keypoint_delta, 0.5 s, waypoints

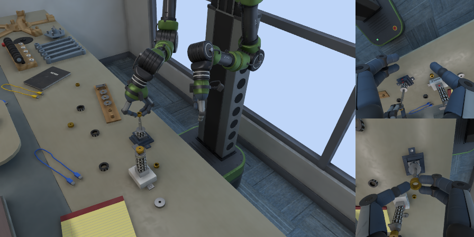R -147 710 893, 2 100 1, 85 -2 53, 14, tips 0 -16 130, 12 16 131, -12 14 130. L 92 676 868, 0 100 0, 4 0 -100, 61, tips 0 40 138, 12 -38 139, -12 -39 139. Base. Camera 848, 1 63 78, 100 -1 0

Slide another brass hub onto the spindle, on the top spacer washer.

R499536500513499509489500493t500502499i500498499m500497498 L500500500500500504500500495t500500500i500500500m500500500 B500500500
